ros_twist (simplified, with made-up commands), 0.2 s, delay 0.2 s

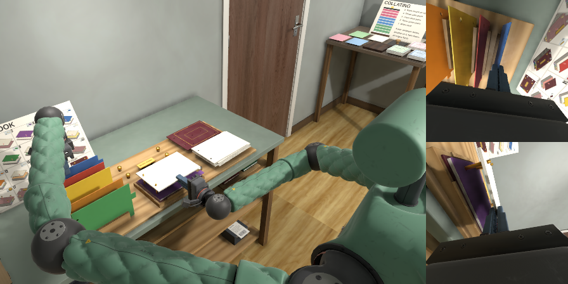R 782 7 879, 100 -1 -1, 1 0 100, 4. L 1019 326 963, 0 0 -100, 100 0 0, 1. Base. Camera -32 616 1733, 60 -57 -56, -70 -72 -1

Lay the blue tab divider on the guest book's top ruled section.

right_twist: {linear: {x: -0.001, y: -0.001, z: -0.028}, angular: {x: 0.02, y: 0.10, z: 0.00}}
right_gripper: {position: 0.000}
left_twist: {linear: {x: -0.003, y: -0.001, z: 0.236}, angular: {x: 0.00, y: 0.00, z: 0.00}}
left_gripper: {position: 0.000}
cmd_vel: {linear: {x: 0.000, y: 0.000}, angular: {z: 0.00}}
